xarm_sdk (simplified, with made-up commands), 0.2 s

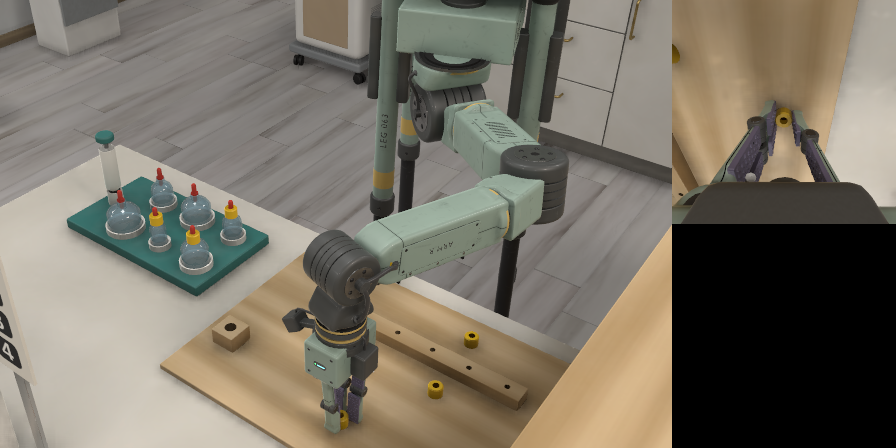R 842 -21 31, 0 0 -100, 94 -34 0, 19. Camera 1576 190 883, -78 -23 -58, -28 96 0
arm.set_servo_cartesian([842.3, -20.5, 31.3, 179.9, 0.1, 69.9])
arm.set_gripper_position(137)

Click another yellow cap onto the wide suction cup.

arm.set_servo_cartesian([839.6, -23.4, 43.3, 179.8, 0.1, 69.9])
arm.set_gripper_position(0)
